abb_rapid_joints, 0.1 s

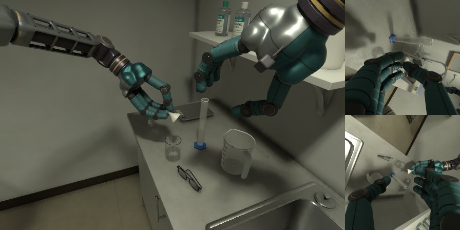R joints 13 20 9 98 16 51 -94, 728 -160 412, 24 55 -80, 14 80 59, 78, tips 0 -55 232, 37 52 234, 0 52 234, -37 52 234. L joints 22 63 28 55 6 63 85, 912 92 217, 10 -76 -65, 9 -64 76, 4, tips 0 15 231, 37 -8 233, 0 -17 235, -37 -8 233. Torso joints 228. Camera 244 -217 627, 79 33 -51, 39 -92 2
T_ROB_R: MoveAbsJ [13.1,19.6,8.8,98.0,16.3,50.6,-94.4], vmax, fine, tool0;
T_ROB_R: g_MoveTo 77.7;
T_ROB_R: Set_thumb [0.0,-54.5,231.9];
T_ROB_R: Set_index [36.8,51.5,234.4];
T_ROB_R: Set_middle [0.0,51.5,234.4];
T_ROB_R: Set_ring [-36.8,51.5,234.4];
T_ROB_L: MoveAbsJ [22.3,63.5,27.9,55.1,5.8,63.0,85.0], vmax, fine, tool0;
T_ROB_L: g_MoveTo 3.8;
T_ROB_L: Set_thumb [0.0,15.1,231.0];
T_ROB_L: Set_index [36.8,-7.9,232.9];
T_ROB_L: Set_middle [0.0,-17.0,234.6];
T_ROB_L: Set_ring [-36.8,-8.0,232.9];
Set_torso [227.7];

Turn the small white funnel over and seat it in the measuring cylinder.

T_ROB_R: MoveAbsJ [17.2,21.7,11.5,99.8,24.0,46.1,-100.7], vmax, fine, tool0;
T_ROB_R: g_MoveTo 78.2;
T_ROB_R: Set_thumb [0.0,-54.4,231.4];
T_ROB_R: Set_index [36.9,51.8,234.4];
T_ROB_R: Set_middle [0.0,51.8,234.4];
T_ROB_R: Set_ring [-36.9,51.8,234.4];
T_ROB_L: MoveAbsJ [27.4,66.4,33.4,56.0,11.5,64.2,79.9], vmax, fine, tool0;
T_ROB_L: g_MoveTo 0.0;
T_ROB_L: Set_thumb [0.0,11.4,229.7];
T_ROB_L: Set_index [36.9,-7.9,233.0];
T_ROB_L: Set_middle [0.0,-11.6,232.7];
T_ROB_L: Set_ring [-36.9,-7.8,232.8];
